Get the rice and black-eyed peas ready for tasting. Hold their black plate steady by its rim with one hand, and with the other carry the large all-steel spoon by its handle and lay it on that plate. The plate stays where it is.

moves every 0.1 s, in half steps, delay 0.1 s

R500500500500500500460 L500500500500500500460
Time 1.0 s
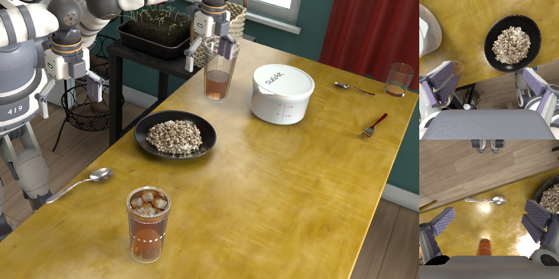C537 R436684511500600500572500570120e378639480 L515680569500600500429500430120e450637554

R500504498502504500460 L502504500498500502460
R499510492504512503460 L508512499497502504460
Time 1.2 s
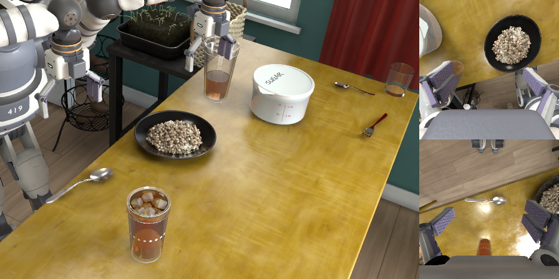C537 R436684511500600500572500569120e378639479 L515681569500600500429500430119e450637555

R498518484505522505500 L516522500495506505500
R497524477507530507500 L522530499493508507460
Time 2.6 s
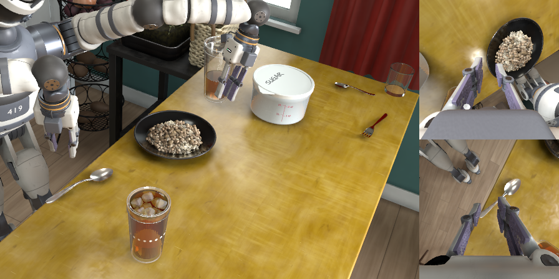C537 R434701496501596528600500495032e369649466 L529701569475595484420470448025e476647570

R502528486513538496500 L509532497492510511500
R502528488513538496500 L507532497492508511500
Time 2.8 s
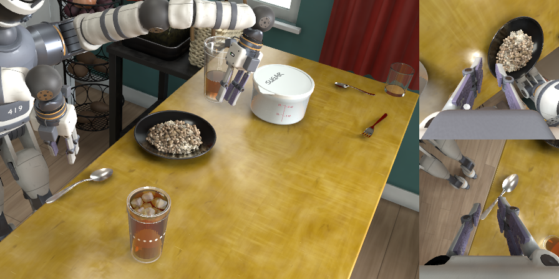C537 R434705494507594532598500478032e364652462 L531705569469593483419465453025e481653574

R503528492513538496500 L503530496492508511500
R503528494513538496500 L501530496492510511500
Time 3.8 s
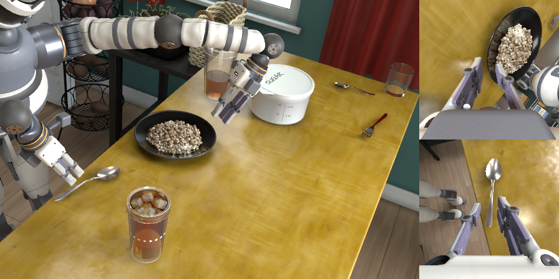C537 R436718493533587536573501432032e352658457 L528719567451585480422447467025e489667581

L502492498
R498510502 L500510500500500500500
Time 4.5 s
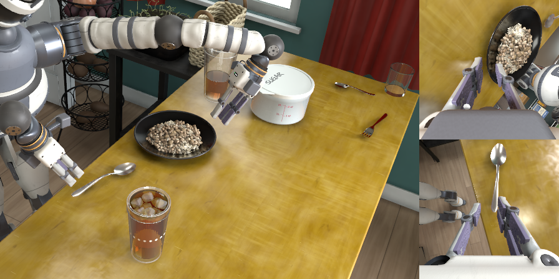C537 R437717493534587536573500431032e352656457 L528718567451585480422447468025e489666581

R526492514 L488520496
R545490523 L483532493
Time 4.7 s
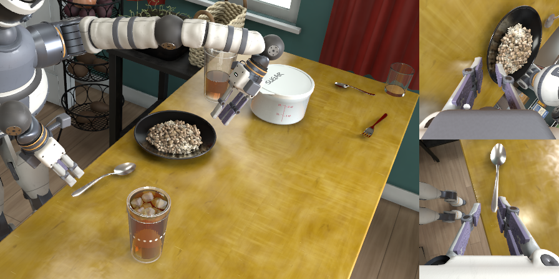C537 R438717494534587536573500432032e354655458 L528719566451585480422447468025e488665579

R558490531500502500500 L479538491
R558508531 L481534491
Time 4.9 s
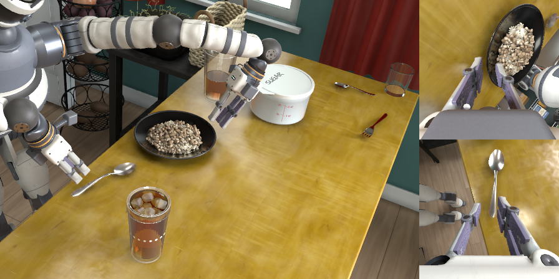C537 R443716496534587536573500432032e360655460 L526722566451585480422447468025e487664576

R544532527 L487524494
R529550521 L492514497
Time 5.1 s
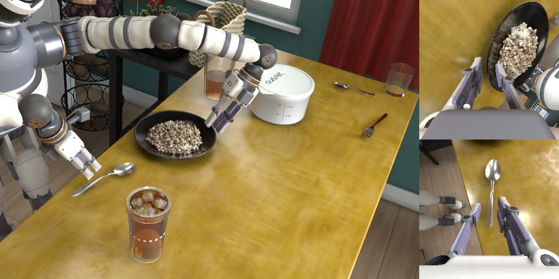C537 R447716499534587536573501431032e363654461 L524725565451585480422447468025e486663575

R518554515
R511546510
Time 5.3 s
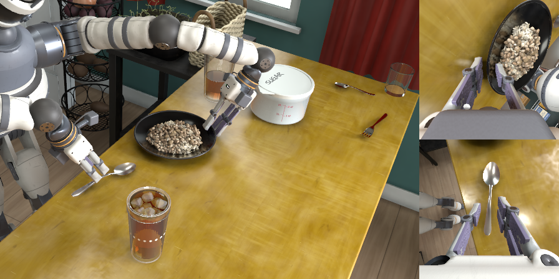C537 R450721501534587536573501431032e368656461 L524727564451585480422447468025e486663574

R505534507
R502518502
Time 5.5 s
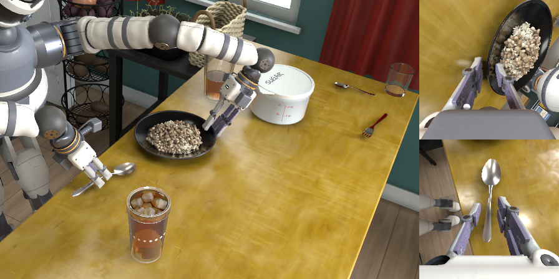C537 R452726502534587536572501431032e370658461 L523727564451585480422447468025e486663574

hold
R500502500
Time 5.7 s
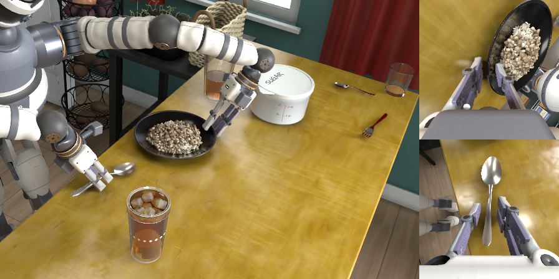C537 R452728502534587536572500431032e371659461 L523727564451585480422447468025e486663574

R500502500500500500468 L500500500500500500475
hold
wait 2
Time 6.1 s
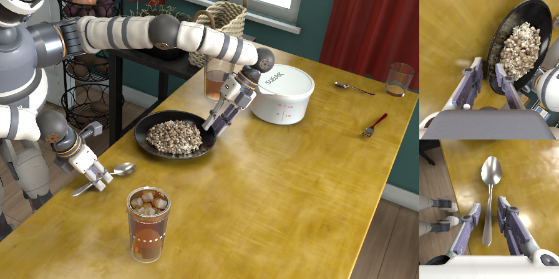C537 R452728502535587536572500431032e371659461 L523727564451585480422447468025e486663574

hold
hold
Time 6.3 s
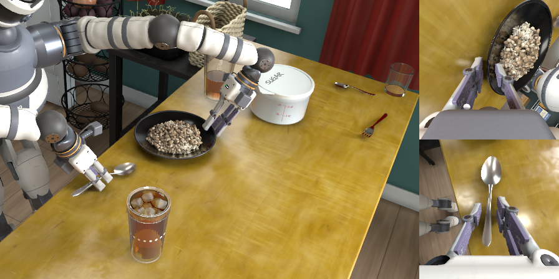C537 R452728502534587536572500431011e371659461 L523727564451585480422447468011e486663574

hold
R502486500
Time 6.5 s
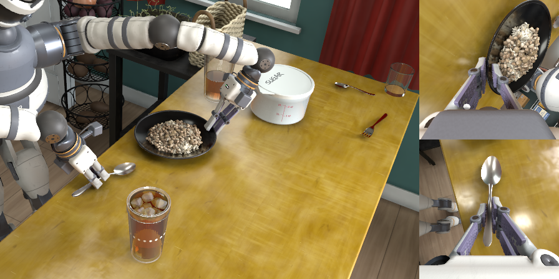C537 R452728502534587536572500431008e371659461 L523727564450584480422446468011e486663574

R504462503
R507440507
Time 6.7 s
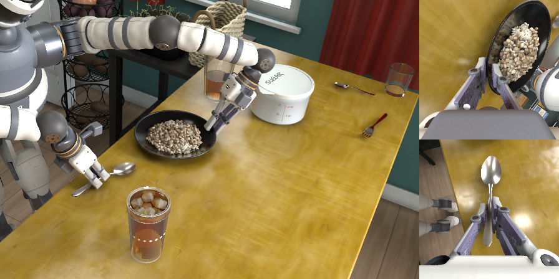C537 R452726502534587536572500431008e370658462 L523727564450584480422446468011e486663575

R512432514e501464518
R510448514e503470517
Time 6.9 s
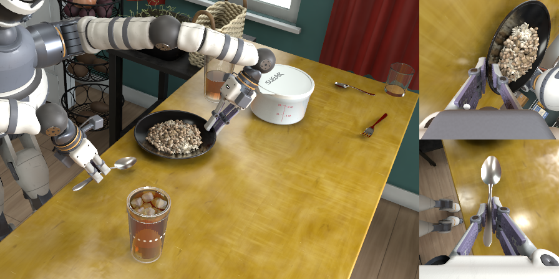C537 R453720503535587536572500431008e370655463 L523727564450584480423446468010e486664575

R507472507e503486509
hold
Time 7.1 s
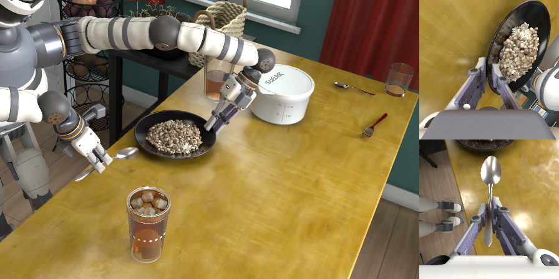C537 R454715505534587536572500431008e371653464 L523727565450584480423446468010e486663575

hold
hold
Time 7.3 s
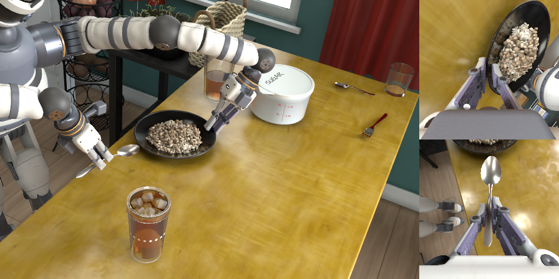C537 R454715505534587536572500431008e371653464 L523727564449584480423446468010e486664575

R512496516
R527490533
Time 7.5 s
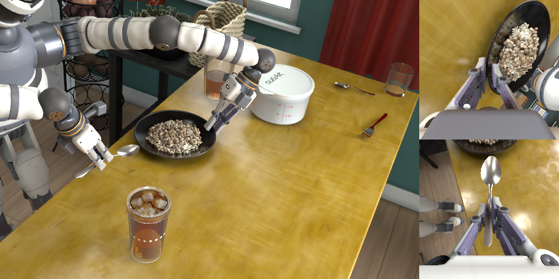C537 R454715505534587536572500431008e372653465 L523727565450584480423446468010e486664575

R546486556
R558486570500500498500
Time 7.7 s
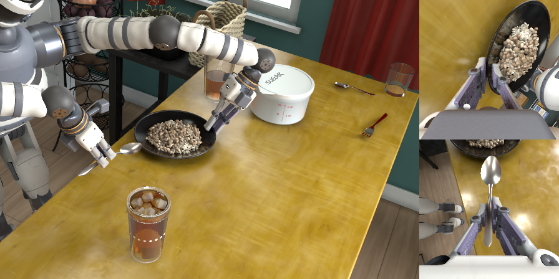C537 R456714507534587536572500431008e374653466 L523727564450584480422446468010e486664575

R567490579
R570494582
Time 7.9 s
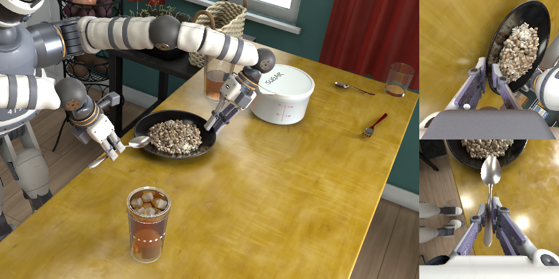C537 R462713514534587536573500431008e380652470 L523727564450584480423446468010e486664575

R568500581501498496500
R568506581e567512567
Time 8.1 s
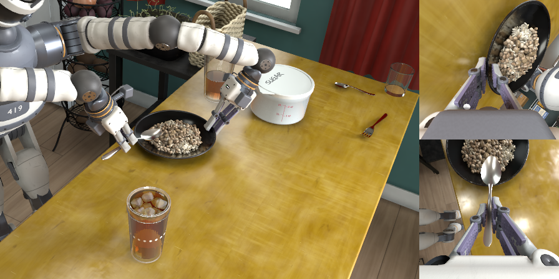C537 R471712524534587536573500431008e391653479 L523727564450584480423446468010e486664575

R563516575e561520564
R556524567503500496500e553522561
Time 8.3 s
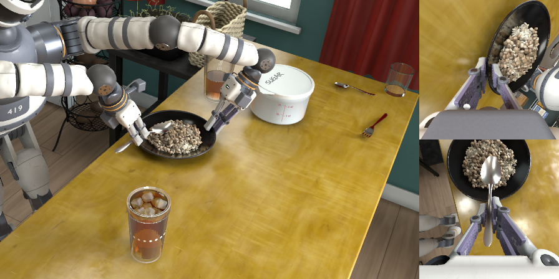C537 R475712530534587537573500432008e394653483 L523727564450584480423446468010e486664575

R543534551e542530543
R531538535503498496500e530532527
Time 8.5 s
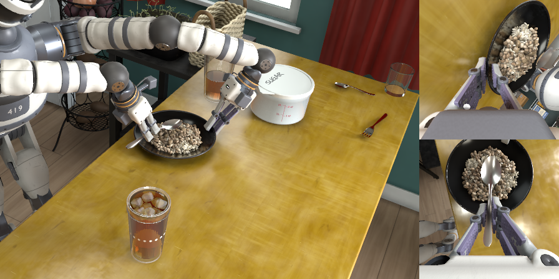C537 R482715538534586538574500432008e402657491 L523727565450584480423446468010e486664575

R517534519e518522515
R507526507e508514503
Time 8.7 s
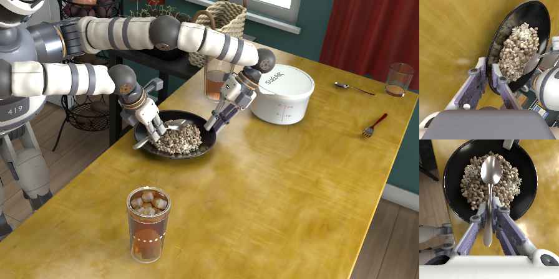C537 R485719541534586538574500433008e404660493 L523727565450584480422446468010e486663575

Re503510496
R500504498
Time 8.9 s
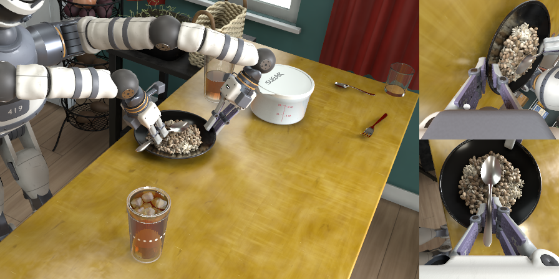C537 R485722542535585538574500433008e404661493 L523727565450584480423446468010e486664575

hold
hold
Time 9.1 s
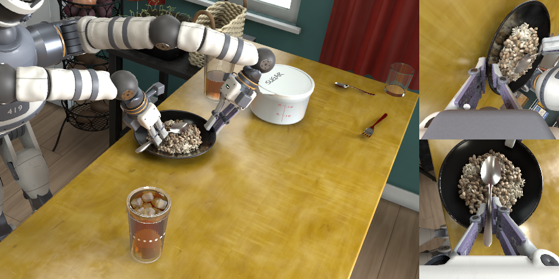C537 R485722542535585538574500433008e404661493 L523727565450584480422446468010e486663575

hold
hold
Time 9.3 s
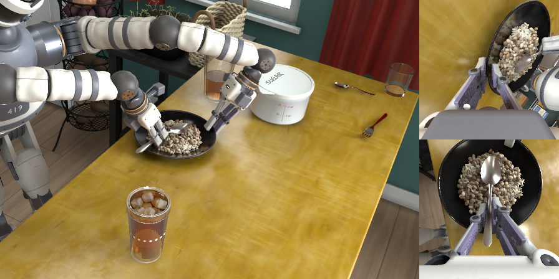C537 R486722542535586538574500433008e405661493 L523727565450584480423446468010e486664575

hold
hold
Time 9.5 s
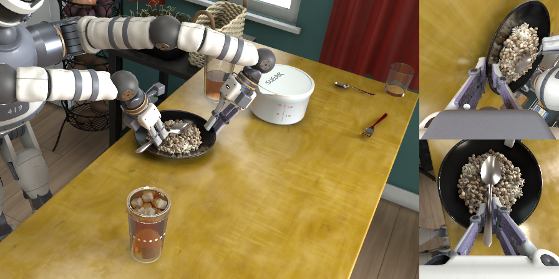C537 R485722542535586538574500433008e405661493 L523727565450584480423446468010e486664575

R500502502500500500519
hold
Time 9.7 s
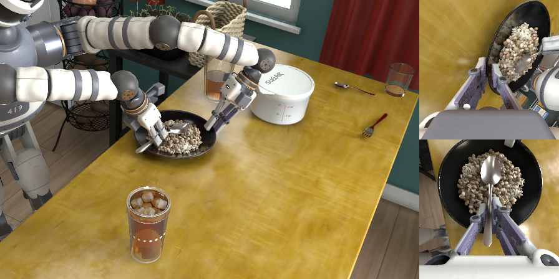C537 R485722542535586538574500433008e405661493 L523727565450584480423446468010e486664575

hold
R500502500
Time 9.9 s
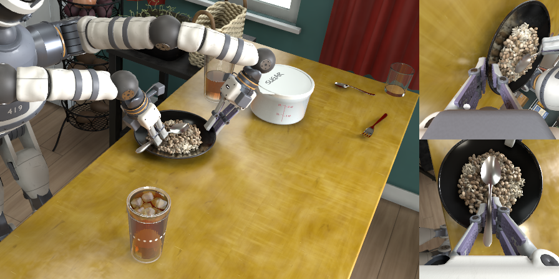C537 R485722542535586538574500433009e405661493 L523727565450584480423446468010e486664575

hold
hold
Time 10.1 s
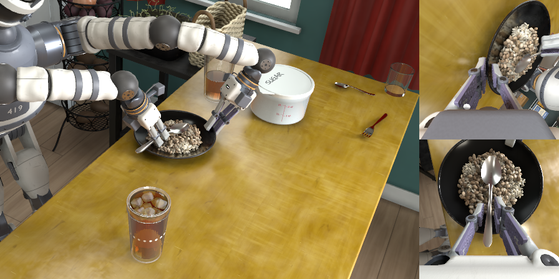C537 R485722542535586538574500433028e405661493 L523727565449584480423446468010e486664575

R500492498
R496478497
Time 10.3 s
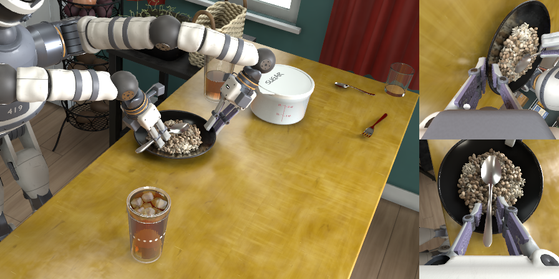C537 R485722542535586538574500433028e405661493 L523727565450584480423446468010e486664575

R489460494500500500532
R475444494e475458490
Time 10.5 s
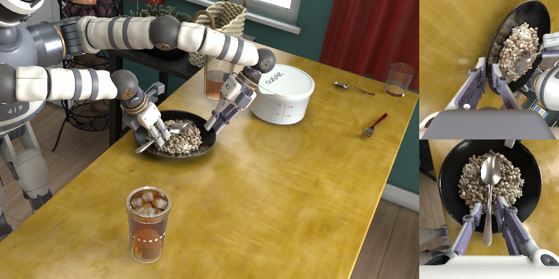C537 R485720542535586538574500433028e404661492 L523727565449584480423446468010e486664575

R463436492
R451436492
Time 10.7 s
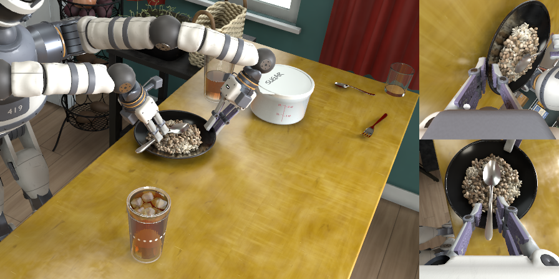C537 R482713541535586538574500433028e400654490 L523727564449584480423445468010e486664575

R444444493
R440454495
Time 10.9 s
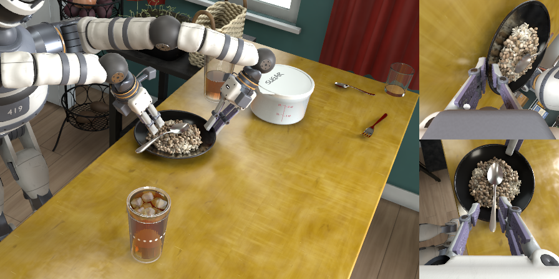C537 R477707540536585538574499433059e395649488 L523727565450584480423446468010e486664575

R446466498
R460478498
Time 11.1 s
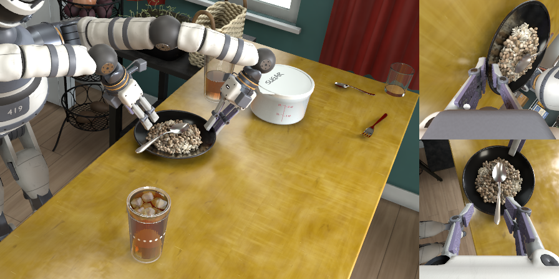C537 R473704540536585538574499433060e393647486 L523727565450584480423446468010e486664575

R476488500 L502502498501500496514
R490496500
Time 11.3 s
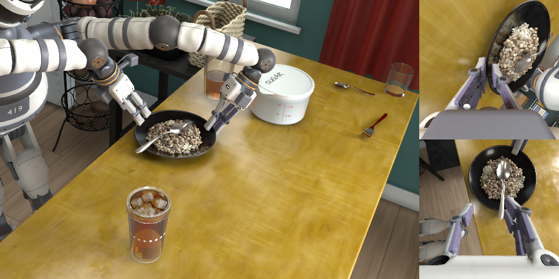C537 R468701539536585538574499433060e389644484 L523727565450584480423446468010e486664575

hold
hold
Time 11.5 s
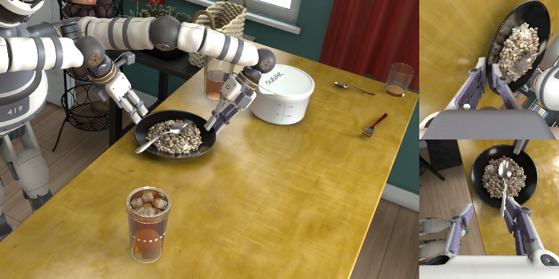C537 R467701539535586538574499433060e388644484 L523727564449584480423446468010e486664575

hold
hold
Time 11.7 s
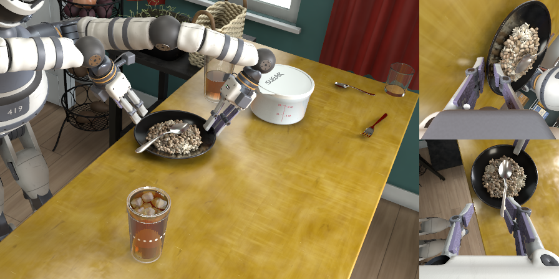C537 R467701539535586538574500433060e388644484 L523727564450584480422446468025e486664574

L504492503
L509478505
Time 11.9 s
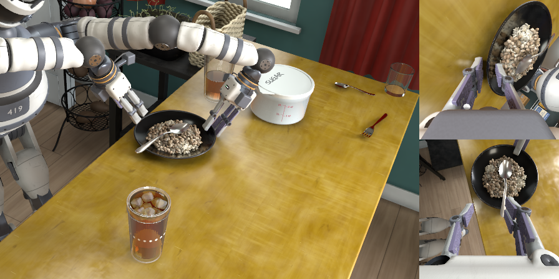C537 R467701539535586538574500433060e388644484 L523727564451585480422447468025e486663574

L514458512
L511438518
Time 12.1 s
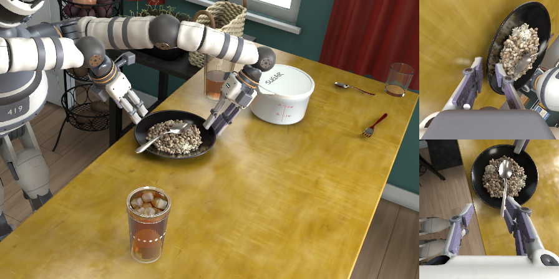C537 R467701539535586538574500433060e389644484 L524725565451585480422447468025e486663575

L501426522500500500535
L485428520
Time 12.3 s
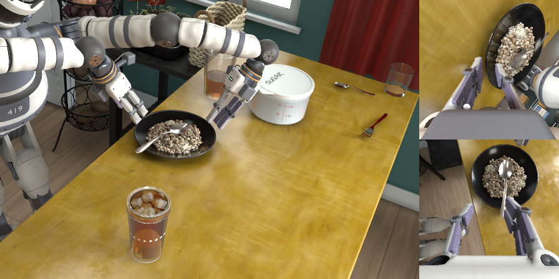C537 R467701540535586538574500433060e389644484 L526717567451585480421447468025e486660579

L475442518
L474460512
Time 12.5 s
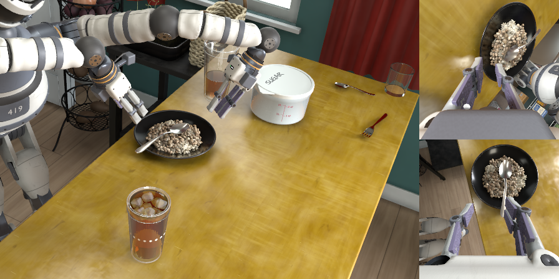C537 R467701539535586538574500433060e389644484 L525712569451585480421447468025e485657579

L480478509
hold
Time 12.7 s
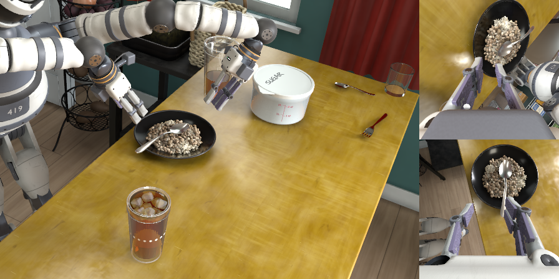C537 R467701539535586538574500433060e389644484 L521707570451585480421447468038e482651578

hold
L500500500
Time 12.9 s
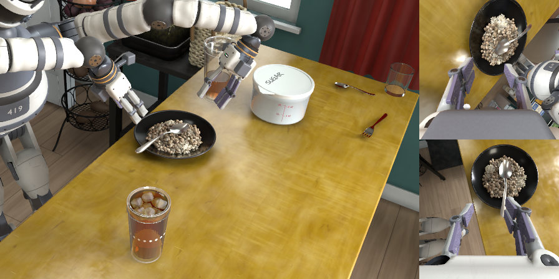C537 R467701539535586538574500433060e389644484 L521706570451585480421447468059e482651578

hold
hold
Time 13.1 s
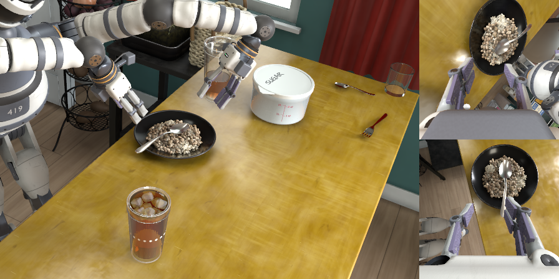C537 R467701539535586538574500433060e389644484 L521706570451585480421447468060e482651578

hold
hold
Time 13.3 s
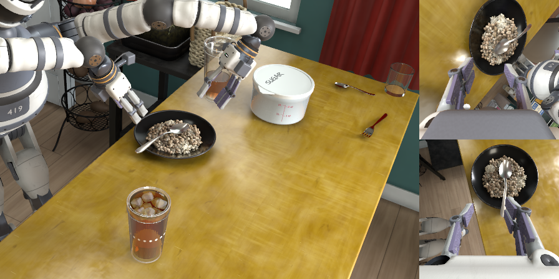C537 R467701539535586538574500433060e389644484 L521706570451585480422447468060e482651578

hold
hold
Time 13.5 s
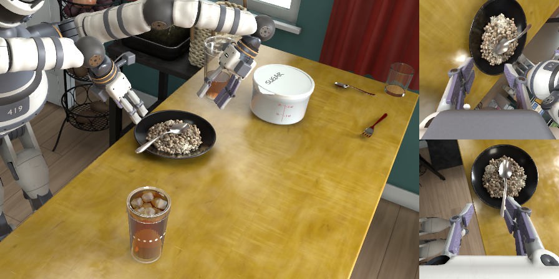C537 R467701539535586538574500433060e389644484 L521706570451585480422447468060e482651578

hold
hold
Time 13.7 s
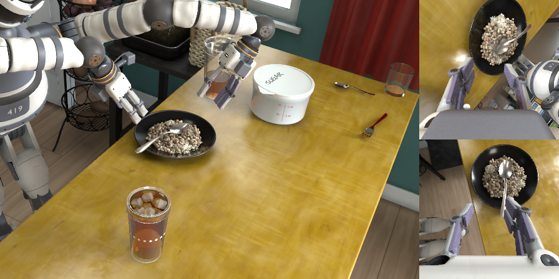C537 R467701539535586538574500433060e389644484 L521706570451585480422447468060e482651578

hold
hold
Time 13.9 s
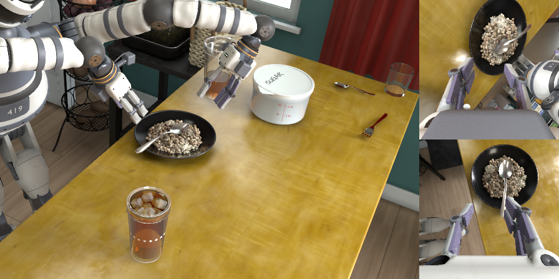C537 R467701539535586538574500433060e389644484 L521706570451585480422447468060e482651578

hold
hold
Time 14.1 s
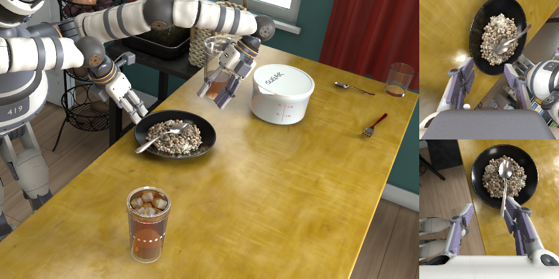C537 R467701539535586538574500433060e389644484 L521706570451585480422447468060e482651578

hold
hold
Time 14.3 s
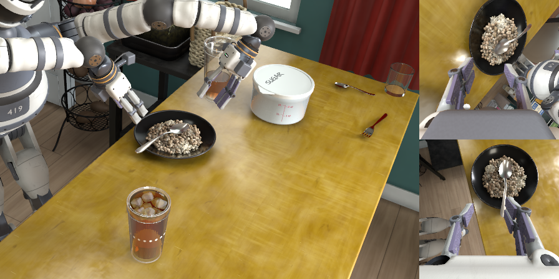C537 R467701539535586538574500433060e389644484 L521706570451585480422447468060e482651578

hold
hold
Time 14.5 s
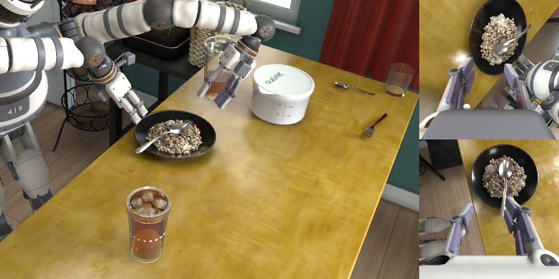C537 R467701539535586538574500433060e389644484 L521706570451585480422447468060e482651578

done
